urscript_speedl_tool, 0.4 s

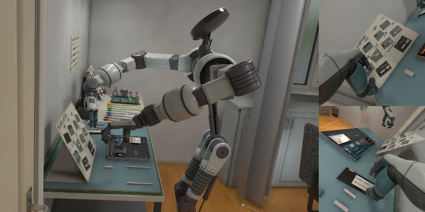R -362 675 1979, 0 100 0, 24 0 -97, 45, tips 21 25 153, 34 91 155, 9 91 154. L -170 584 1402, -35 91 -21, 92 30 -24, 16, tips 24 -32 133, 26 -84 135, 9 -54 93. Base. Camera 751, 3 25 97, 99 -11 0

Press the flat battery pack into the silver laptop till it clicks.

speedl(in_tool([0.043, 0.003, 0.077, 0.01, 0.00, 0.02]), a=5) # right
rq_move(159) # right
set_thumb([0.000, 0.000, 0.000]) # right
set_index([0.000, 0.000, 0.000]) # right
set_middle([0.000, 0.000, 0.000]) # right
speedl(in_tool([0.000, 0.000, 0.000, 0.00, 0.00, 0.00]), a=5) # left
rq_move(218) # left
set_thumb([0.000, 0.000, 0.000]) # left
set_index([0.000, 0.000, 0.000]) # left
set_middle([0.000, 0.000, 0.000]) # left
set_base([0.000, 0.000, 0.000])
